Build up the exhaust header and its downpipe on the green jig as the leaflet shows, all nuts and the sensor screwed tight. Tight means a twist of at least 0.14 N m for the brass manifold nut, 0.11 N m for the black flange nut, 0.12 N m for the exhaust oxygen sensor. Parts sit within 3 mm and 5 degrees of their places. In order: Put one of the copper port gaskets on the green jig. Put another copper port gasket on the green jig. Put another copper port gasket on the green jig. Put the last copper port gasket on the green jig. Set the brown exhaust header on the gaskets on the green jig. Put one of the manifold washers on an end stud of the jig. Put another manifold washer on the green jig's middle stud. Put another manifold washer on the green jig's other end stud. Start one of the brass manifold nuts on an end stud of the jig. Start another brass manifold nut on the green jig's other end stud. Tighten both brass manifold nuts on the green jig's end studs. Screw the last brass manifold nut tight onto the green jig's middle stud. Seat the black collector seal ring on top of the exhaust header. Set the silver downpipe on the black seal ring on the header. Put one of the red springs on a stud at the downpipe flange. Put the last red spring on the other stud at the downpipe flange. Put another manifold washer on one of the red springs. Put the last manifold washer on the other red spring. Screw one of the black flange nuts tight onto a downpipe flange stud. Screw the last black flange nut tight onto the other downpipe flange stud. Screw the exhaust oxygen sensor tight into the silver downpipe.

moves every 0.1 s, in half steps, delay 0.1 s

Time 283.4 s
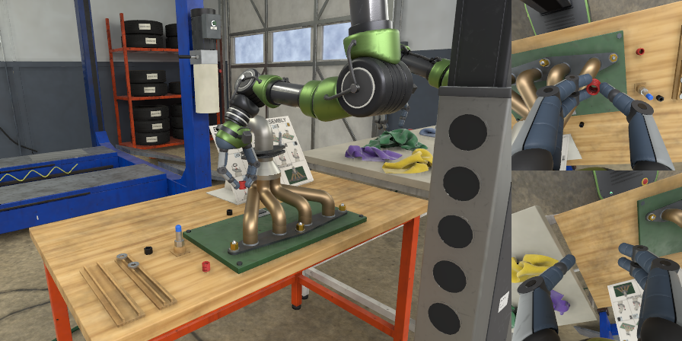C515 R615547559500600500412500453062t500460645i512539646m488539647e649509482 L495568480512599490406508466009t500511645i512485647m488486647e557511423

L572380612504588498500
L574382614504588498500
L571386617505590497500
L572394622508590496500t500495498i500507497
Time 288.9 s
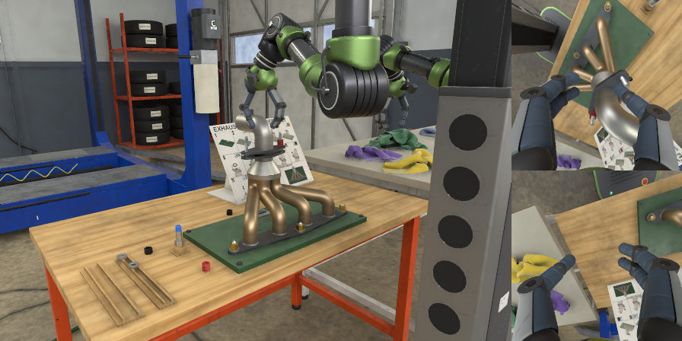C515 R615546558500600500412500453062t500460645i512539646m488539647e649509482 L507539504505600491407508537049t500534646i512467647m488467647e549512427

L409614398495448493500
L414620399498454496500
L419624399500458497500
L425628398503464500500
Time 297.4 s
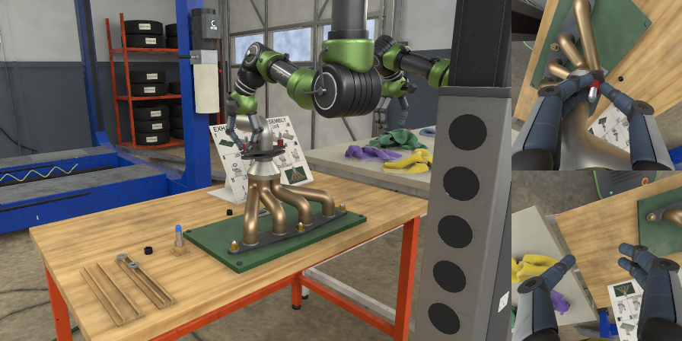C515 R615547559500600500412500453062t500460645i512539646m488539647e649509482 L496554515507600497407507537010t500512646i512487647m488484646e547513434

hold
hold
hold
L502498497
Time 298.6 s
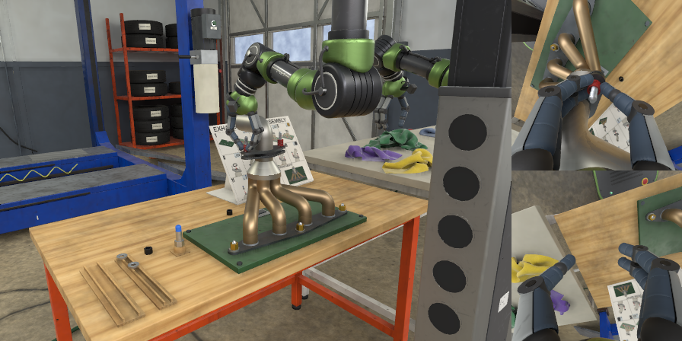C515 R615547559500600500412500453062t500460645i512539646m488539647e649509482 L496554514507600497408507537010t500513646i512487647m488484646e547513434

L495428491501490498500t500503500i500497500m500497500
L487422477501476496500t500504500i500496500m500496500
L471448452502452494500t500511500i500491500m500491500
L456482430503426490500t500515500i500486500m500487500
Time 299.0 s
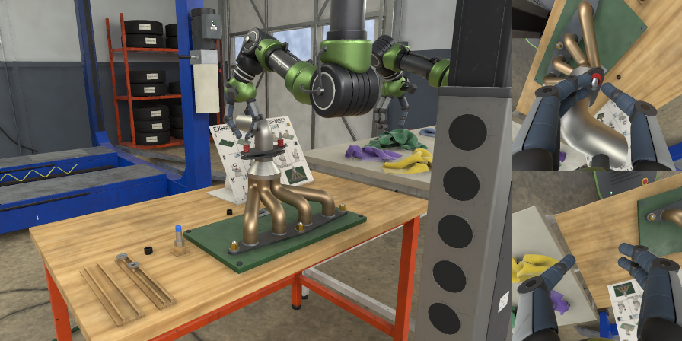C515 R615547559500600500412500453062t500460645i512539646m488539647e649509482 L495544513508600498405508531018t500517646i512483647m488481646e546513435

L445522411504404488500i500489500m500491501
L437548402506390489500
L437568399506382489500m500499500
L438578401506380492500
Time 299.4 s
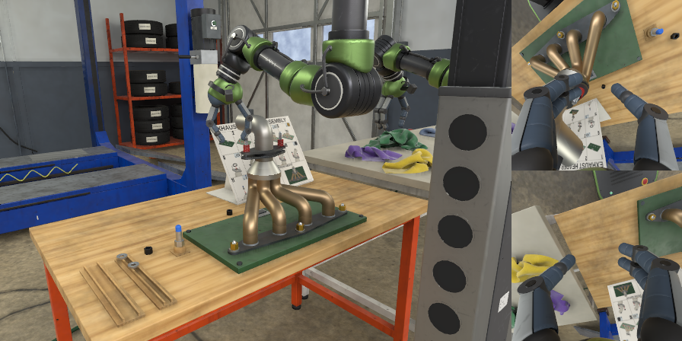C515 R615547559500600500412500453062t500460645i512539646m488539647e649509482 L488545502513599505401513491042t500530646i512472647m488470647e547513435

L441582403506378492500
L443584407507376495500
L445584411505374497500
L449584416505372497500
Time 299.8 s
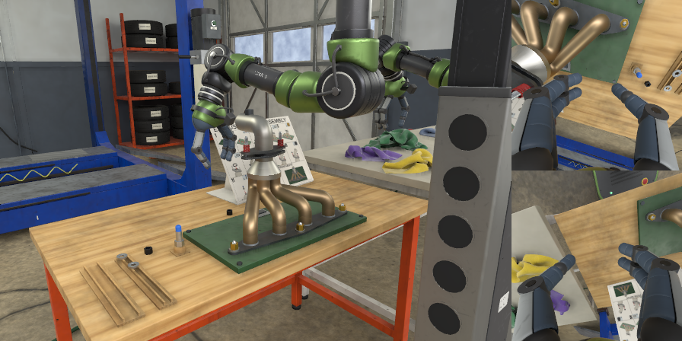C515 R615547559500600500412500453062t500460645i512539646m488539647e649509482 L479557488511598517428520434043t500531646i512471647m488471647e549513434

L451582420504372495500
L452580425504370495500
L455574431504370495500
L457570435504368495500
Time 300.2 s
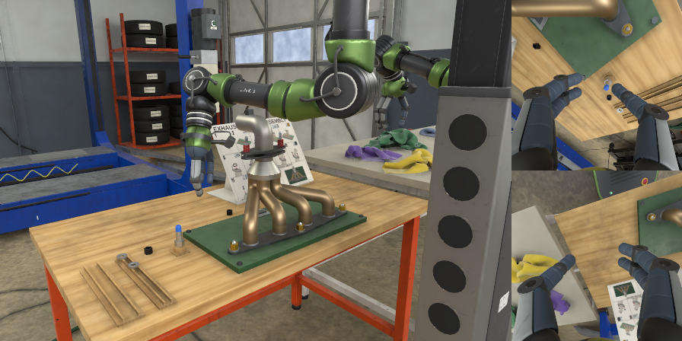C515 R615547559500600500412500453062t500460645i512539646m488539647e649509482 L469572474497597524495524403043t500531646i512471647m488471647e548513436

L460566441504366495500
L461562446504366495500
L464558452505364497500
L465554457507364495500
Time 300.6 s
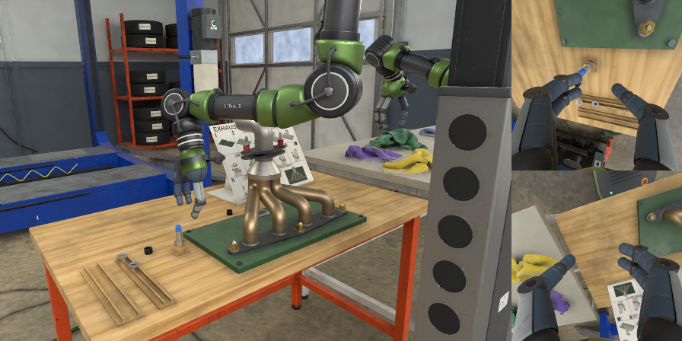C515 R615547559500600500412500453062t500460645i512539646m488539647e649509482 L463581467485597521553526419043t500531646i512471647m488471647e542513438

L465550460507364495500
L464546464507364495500
L463542469507364495500
L461538472508362493500
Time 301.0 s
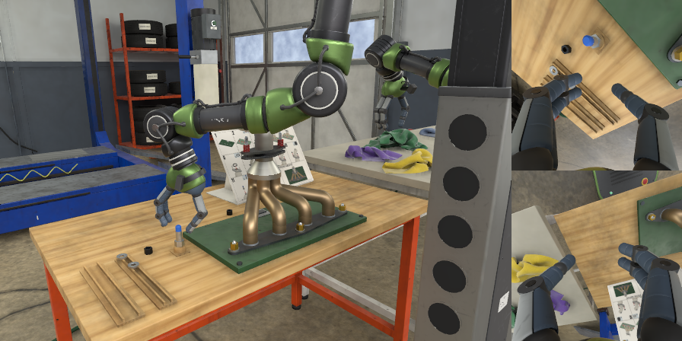C515 R615546559500600500412500453062t500460645i512539646m488539647e649509482 L456590460475597508595526484043t500531646i512471647m488471647e536513439

L459534475508362493500
L456530478509362492500
L454526481509364492500
L451524485512364491500
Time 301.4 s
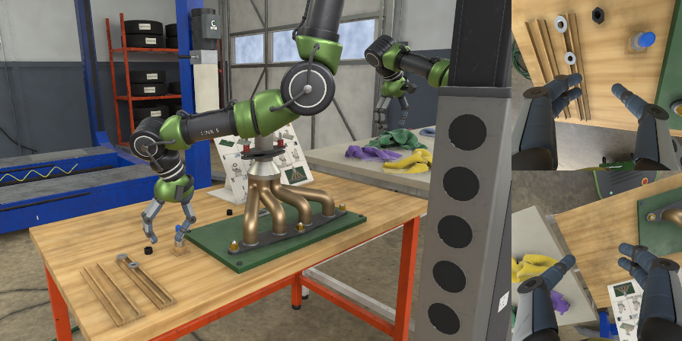C515 R615546559500600500412500453062t500460645i512539646m488539647e649509482 L449596456478597494582522553043t500531646i512471647m488471647e530512439

L446520485513364490500
L441516487516364490500
L435510489520366490500
L435508492523372490500
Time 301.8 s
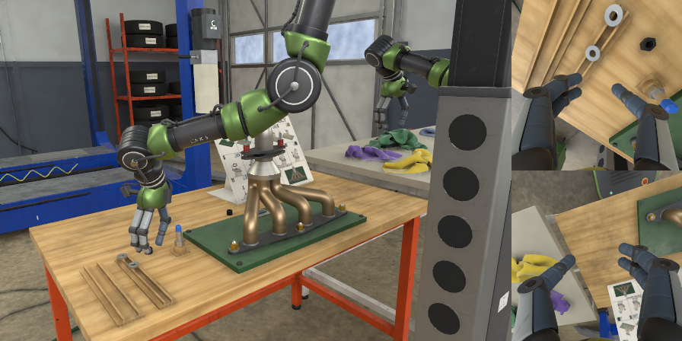C515 R615546559500600500412500453062t500460645i512539646m488539647e649509482 L442599454489599488534515593043t500531646i512471647m488471647e523510439

L439504493525390491500
L449500493522412494500
L468498495515442497500
L482498496
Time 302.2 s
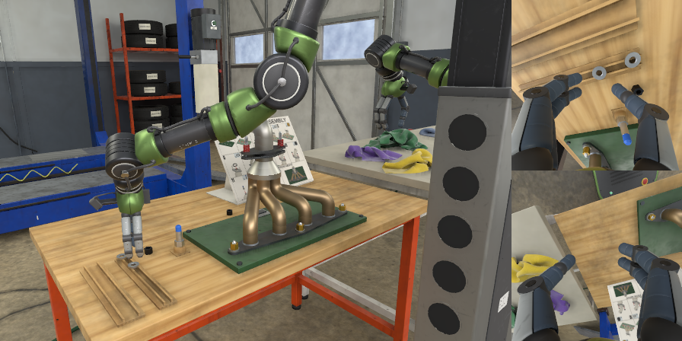C515 R615546559500600500412500453062t500460645i512539646m488539647e649509482 L433601453500600497474503596043t500531646i512471647m488471647e516508437

hold
hold
hold
hold
L504514501t500494500i500506500m500505500
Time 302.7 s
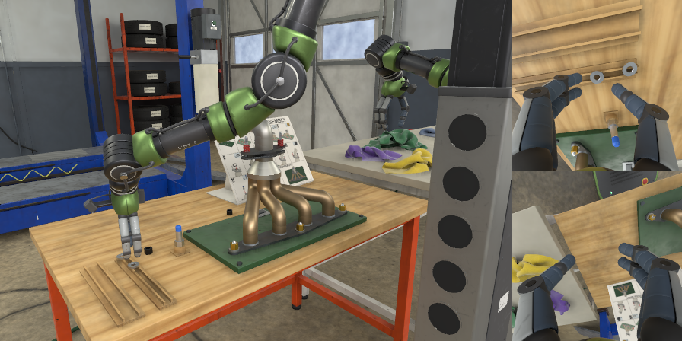C515 R615546559500600500412500453062t500460645i512539646m488539647e649509482 L430601452500600500461500592043t500531646i512471647m488471647e515508437

L506530502
L505540504i500506500m500505500
L503538502500500503500t500494500i500506500m500505500
L502530501t500494500i500506500m500505500
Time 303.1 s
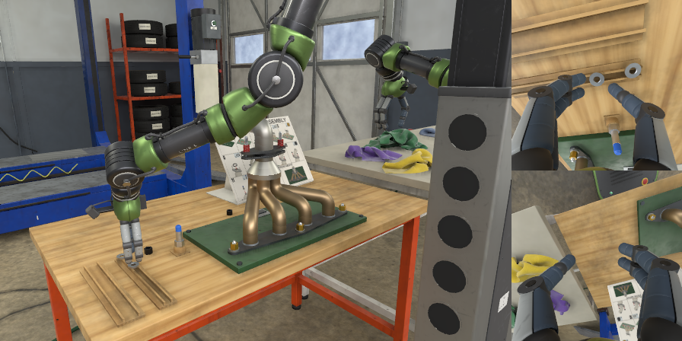C515 R615546559500600500412500453062t500460645i512539646m488539647e649509482 L431605453500600500461500592032t500525646i512477647m488475647e513508437

L504522498t500494500i500506500m500505500
L503512500t500494500i500506500m500505500
Lt500494500i500506500m500505500
Lt500494500i500506500m500505500
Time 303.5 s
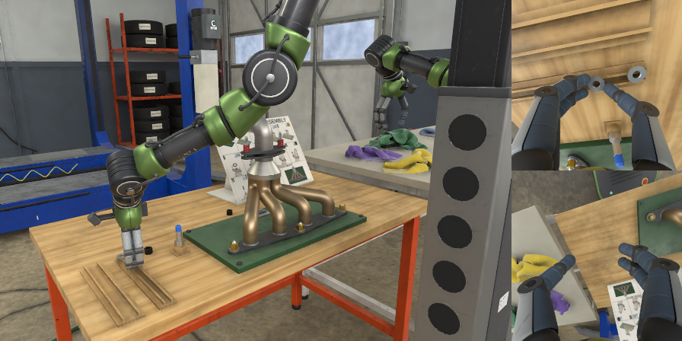C515 R615546559500600500412500453062t500460645i512539646m488539647e649509482 L431609453499600500461500592020t500519646i512483647m488480647e511507437

Lt500494500i500506500m500505500
Lt500494500i500506500m500505500
Lt500494500i500507499m500505500
Lt500494500i500502499m500505500
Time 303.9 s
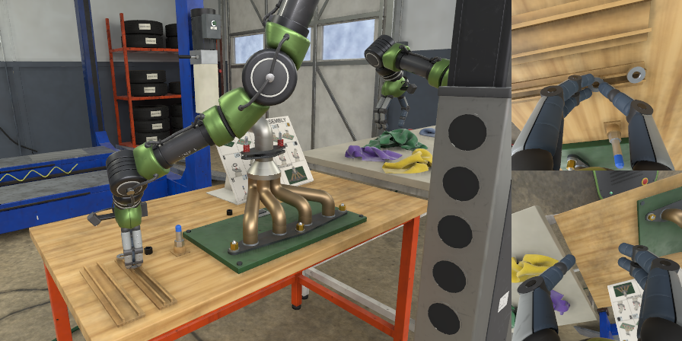C515 R615546559500600500412500453062t500460645i512539646m488539647e649509482 L430609453499600500461499592007t500511646i512488648m488487647e511506437

Lt500497498i500505498m500502499
Lt500494497i500507497m500504498
Lt500491495i500510496m500507497
L503492500m500507497
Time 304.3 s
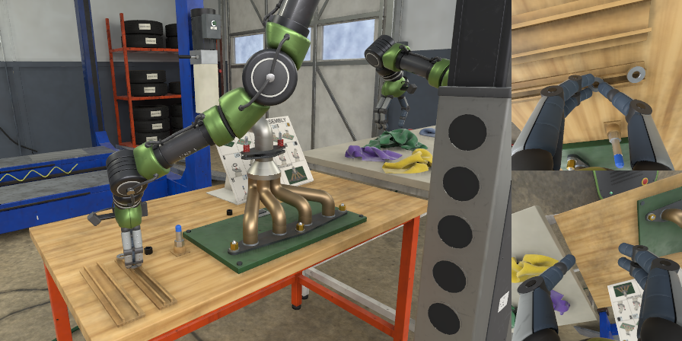C515 R615547559500600500412500453062t500460645i512539646m488539647e649509482 L431609453499600500461499592006t500511646i512488648m488487647e511507437

L504482498
L503468500
L501460498
L503468500
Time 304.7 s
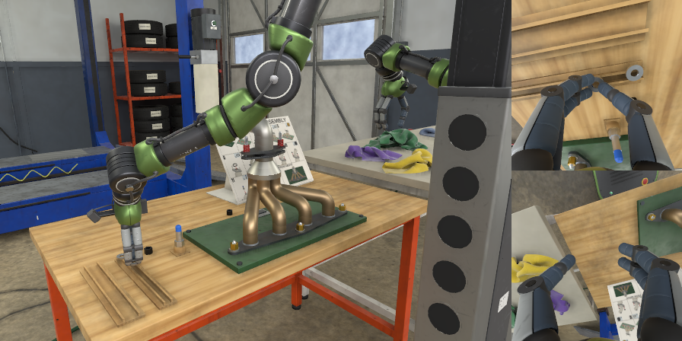C515 R615546559500600500412500453062t500460645i512539646m488539647e649509482 L431606453499600500461499592006t500511646i512488648m488487647e513507437

hold
hold
hold
hold
L516478512500502500500
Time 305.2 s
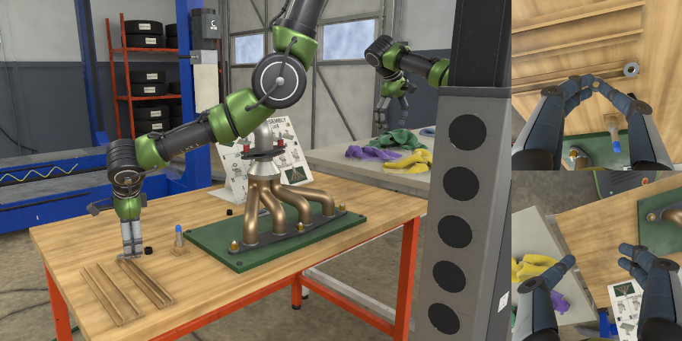C515 R615546559500600500412500453062t500460645i512539646m488539647e649509482 L431603453499600500461500592006t500511646i512488648m488487647e515508437

L532458528500504500500
L556426549500506500500
L575402566500508500500
L591386582501510498500
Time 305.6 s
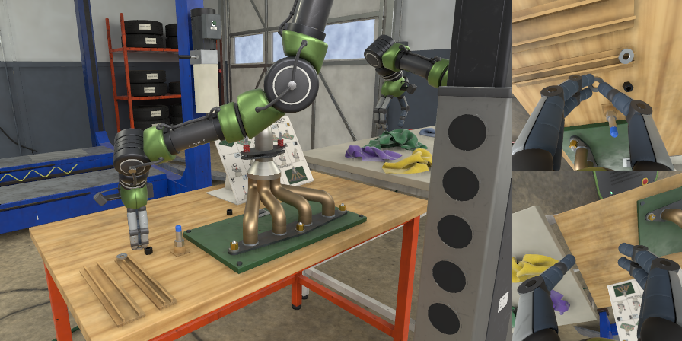C515 R615546558500600500412500453062t500460645i512539646m488539647e649509482 L435597457499600500463500593006t500511646i512488648m488487647e521510438

L600378589501512498500
L605374593503512500500
L608374595503512500500
L608376595503512500500
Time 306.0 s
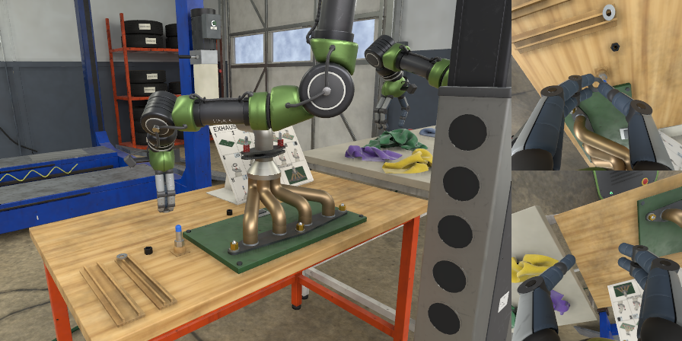C515 R615547559500600500412500453062t500460645i512539646m488539647e649509482 L448581469499600500467499594006t500511646i512488648m488487647e538513438

L609378598501512498500
L610382599501512498500
L612384600501512498500
L615386603504514498500
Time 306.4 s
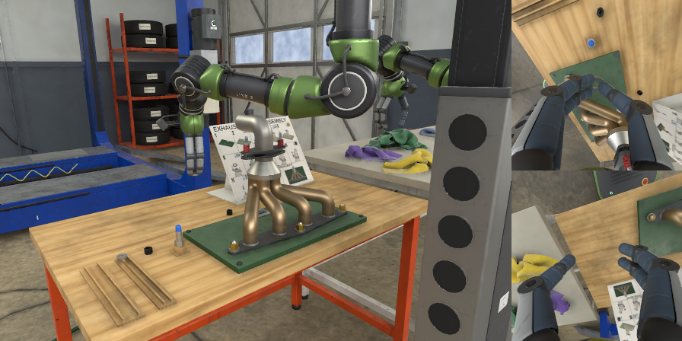C515 R615547559500600500412500453062t500460645i512539646m488539647e649509482 L466560486499600501474499597006t500511646i512488648m488487647e550513435

L617390604504514498500
L615396606504514498500
L615404603501512498500
L601420592501512498500
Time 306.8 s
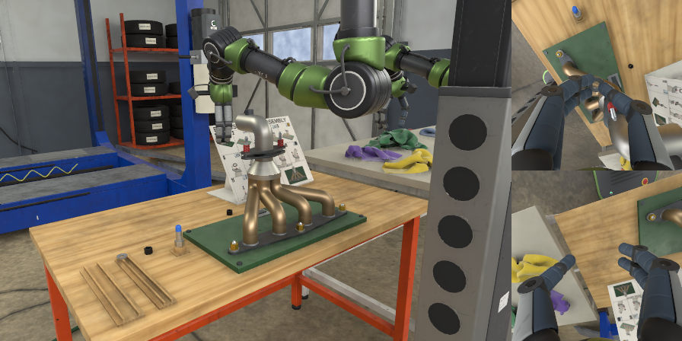C515 R615547559500600500412500453062t500460645i512539646m488539647e649509482 L484543502499600502481498598006t500511646i512488648m488487647e552513432

L583438575501510498500
L556462549
L530480526
hold
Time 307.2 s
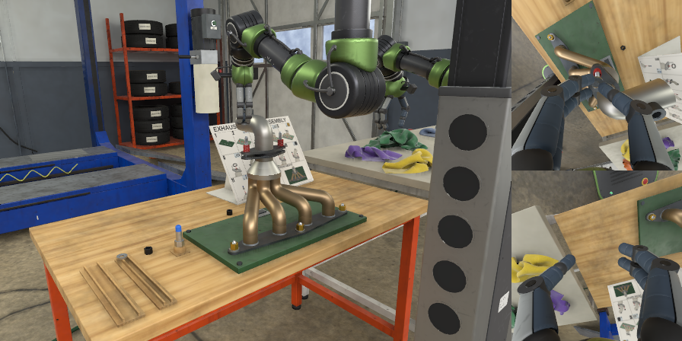C515 R615547559500600500412500453062t500460645i512539646m488539647e649509482 L496534514499600502486498599006t500511646i512488648m488487647e549513433

hold
L501498498501500498500
hold
hold
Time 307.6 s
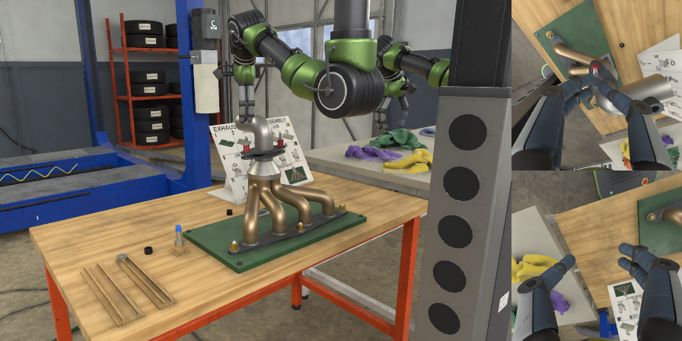C515 R615547559500600500412500453062t500460645i512539646m488539647e649509482 L497533514500600503486497599006t500511646i512488648m488487647e548513433

L503514500
L503528500
L504540501
L503542500500500503500
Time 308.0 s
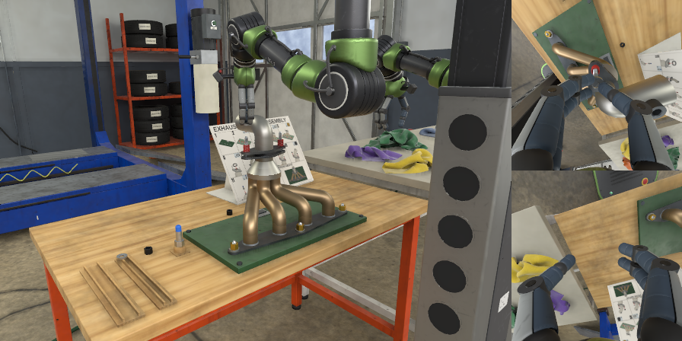C515 R615547559500600500412500453062t500460645i512539646m488539647e649509482 L497536514500600503486497599006t500511646i512488648m488487647e548513433

L503538500
L501532498
L501526498
L501522498
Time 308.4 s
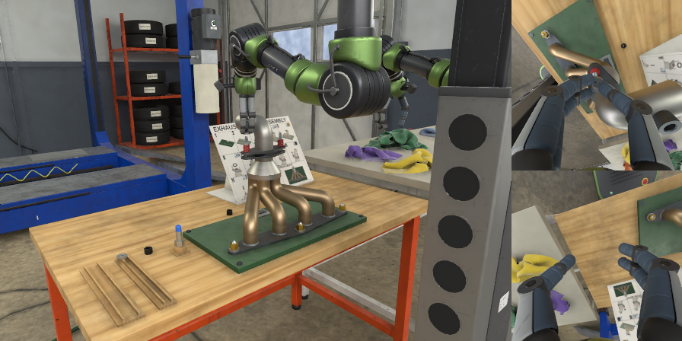C515 R615547559500600500412500453062t500460645i512539646m488539647e649509482 L497541515499600503486497599006t500511646i512488648m488487647e550513431

L501518498
L501516498
hold
L501506498
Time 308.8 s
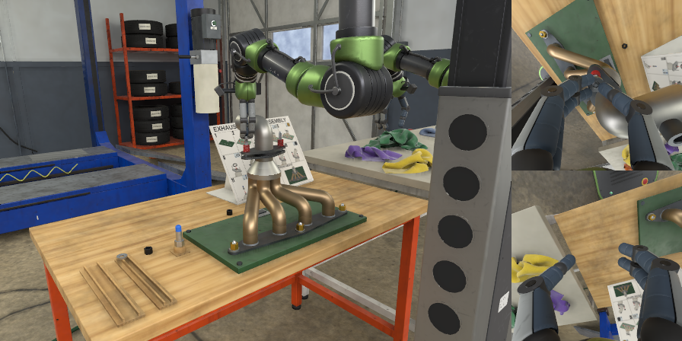C515 R615547559500600500412500453062t500460645i512539646m488539647e649509482 L497545515499600503486497599006t500511646i512488648m488487647e551513430

hold
hold
hold
hold
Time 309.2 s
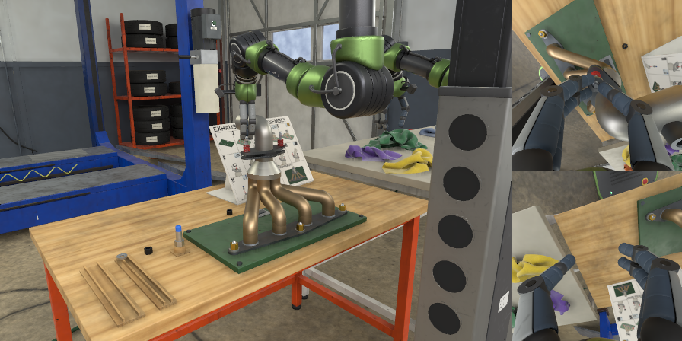C515 R615547559500600500412500453062t500460645i512539646m488539647e649509482 L497545515499600503486497599006t500511646i512488648m488487647e551513430

hold
Lt500494497i500507497m500505498
L501496498t500505499i500496498m500496499
L500480497t500516500i500486499m500487500
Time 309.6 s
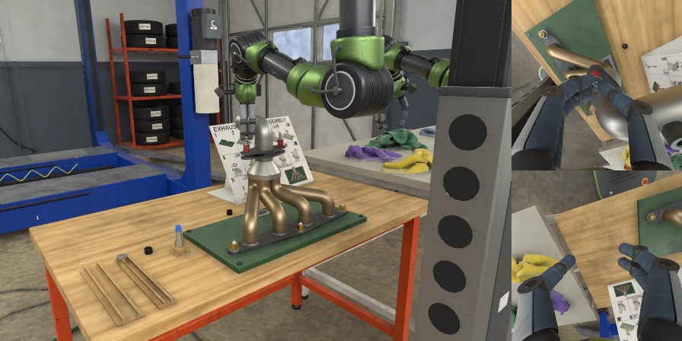C515 R615547559500600500412500453062t500460645i512539646m488539647e649509482 L497545515499600503486497599006t500511646i512488648m488487647e551513430

L494466495500498500500t500519500i500482499m500484500
L474470482500494500500i500485500
L449488465498490499500i500492500
L418520443498484499500t500503500
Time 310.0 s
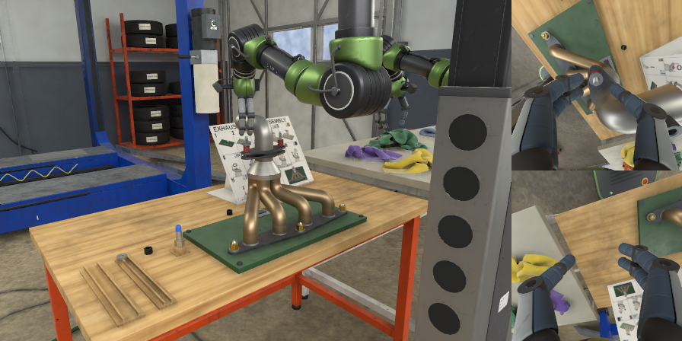C515 R615547559500600500412500453062t500460645i512539646m488539647e649509482 L495541513499600503484497599040t500529645i512472646m488472647e550513431

L393546429498480499500
L379568418500476500500
L371580414499474502500
L370588413499474502500
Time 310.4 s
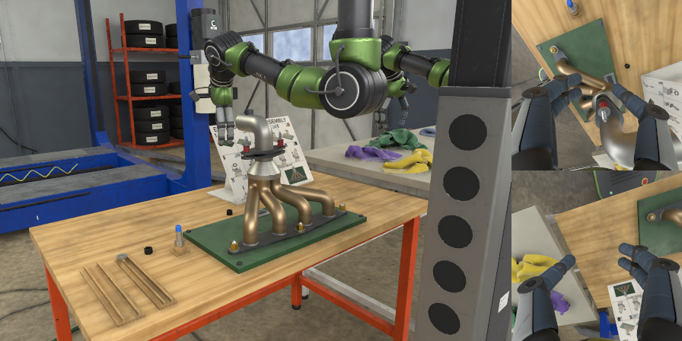C515 R615547559500600500412500453062t500460645i512539646m488539647e649509482 L479548503500600502474498597043t500530645i512471646m488471647e550513433

L371592414499474502500
L374596414499476502500
L374598414499476502500
L376602415499476502500
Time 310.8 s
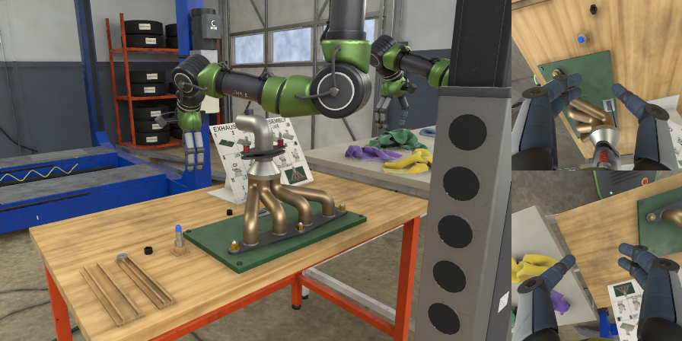C515 R615547559500600500412500453062t500460645i512539646m488539647e649509482 L459562490500600502461498592043t500530645i512471646m488471647e546513437

L377606416497476500500
L379608418497476500500
L382610420499476502500
L385612423499476502500
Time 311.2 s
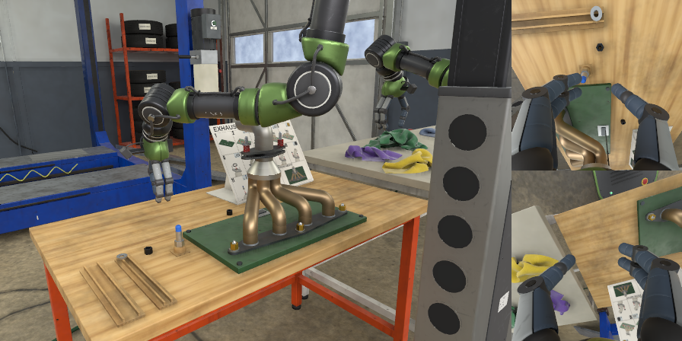C515 R615546559500600500412500453062t500460645i512539646m488539647e649509482 L440579478501600501450499587043t500530645i512471646m488471647e534512440

L394610427499478502500
L410598437498482503500
L430578450498486503500
L456550468
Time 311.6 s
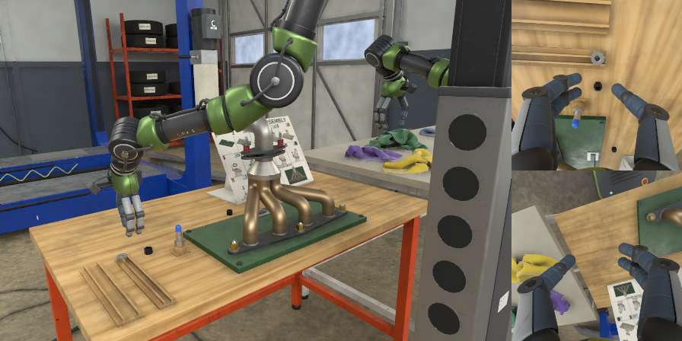C515 R615546559500600500412500453062t500460645i512539646m488539647e649509482 L424596467501600501441499580043t500530645i512471646m488471647e515508441

L480524484499494502500
L495508493
hold
hold
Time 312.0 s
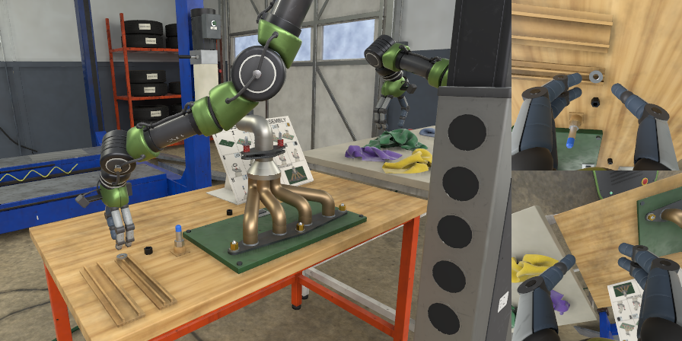C515 R615546558500600500412500453062t500460645i512539646m488539647e649509482 L420601464500600501438500579043t500530645i512471646m488471647e507505441

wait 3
L502498501
hold
L502498501
L502498501
hold
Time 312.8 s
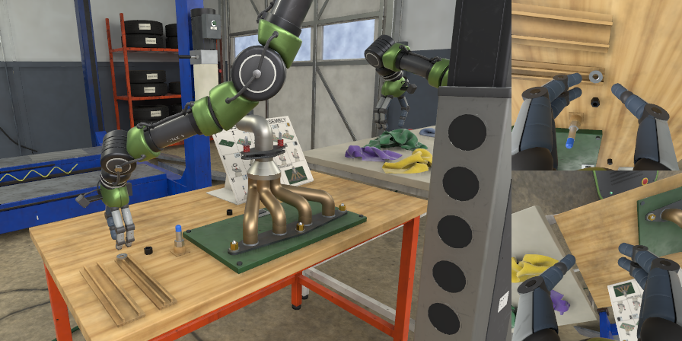C515 R615546559500600500412500453062t500460645i512539646m488539647e649509482 L420601464500600500438500578043t500530645i512471646m488471647e507505441

hold
L503514500t500495500i500505500m500505500
L506530499
L506540499t500495500i500505500m500505500
L504538501500502500500t500495500i500505500m500505500
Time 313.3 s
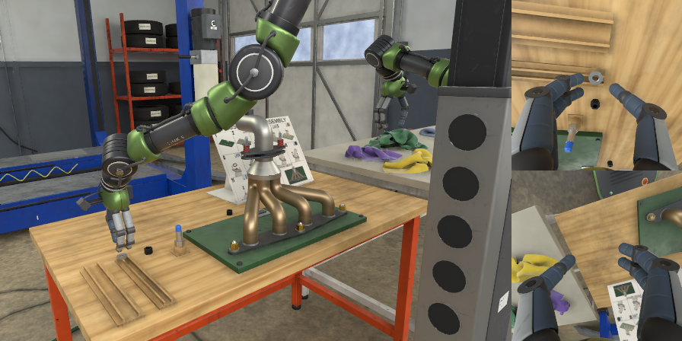C515 R615546559500600500412500453062t500460645i512539646m488539647e649509482 L420603464500600500438500578035t500526645i512474646m488474647e506504442

L503532500t500495500i500505500m500505500
L503522500t500495500i500505500m500505500
Lt500495500i500505500m500505500
Lt500495500i500505500m500505500
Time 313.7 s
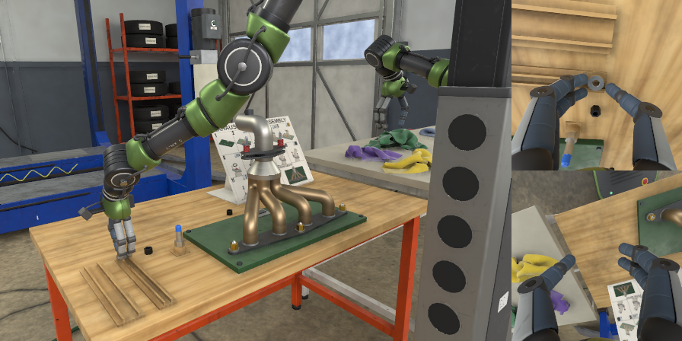C515 R615546559500600500412500453062t500460645i512539646m488539647e649509482 L420609464500600500439500579024t500521645i512480646m488480647e500501442

Lt500495500i500505500m500505500
Lt500495500i500505500m500505500
Lt500495500i500505500m500505500
Lt500495500i500505500m500505500
